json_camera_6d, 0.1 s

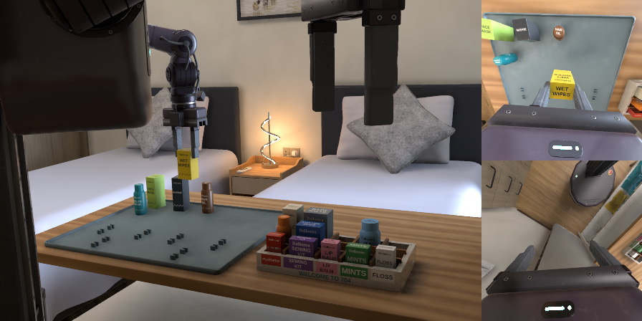R 93 -49 472, 4 98 19, -20 -18 96, 110. L -143 -20 1445, 4 98 19, 86 6 -51, 43. Base. Camera 448, -4 -98 -19
{"right": {"position": [0.093, -0.049, 0.472], "rotation": [-0.979, 0.073, -0.192, -0.202, -0.177, 0.963], "gripper": 0.110}, "left": {"position": [-0.143, -0.020, 1.445], "rotation": [0.507, -0.188, 0.841, 0.861, 0.062, -0.505], "gripper": 0.043}, "base": [0.000, 0.000, 0.000]}

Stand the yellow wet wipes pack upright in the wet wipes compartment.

{"right": {"position": [0.092, -0.049, 0.472], "rotation": [-0.979, 0.074, -0.191, -0.202, -0.178, 0.963], "gripper": 0.110}, "left": {"position": [-0.105, -0.015, 1.409], "rotation": [0.500, -0.188, 0.846, 0.865, 0.061, -0.498], "gripper": 0.040}, "base": [0.000, 0.000, 0.000]}
